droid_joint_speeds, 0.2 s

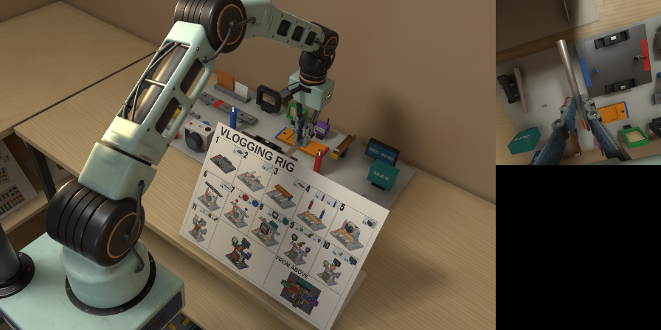R joints -8 52 -16 70 14 60 -8, 651 -6 141, 0 -1 -100, 0 100 -1, 13. Torso joints 416. Base. Camera -199 -425 912, 60 41 -69, 61 -79 5

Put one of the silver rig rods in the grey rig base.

[-0.35, 0.04, 0.03, 0.02, -0.03, -0.07, 0.33, 1.00, 0.000, 0.000, 0.000, 0.00]
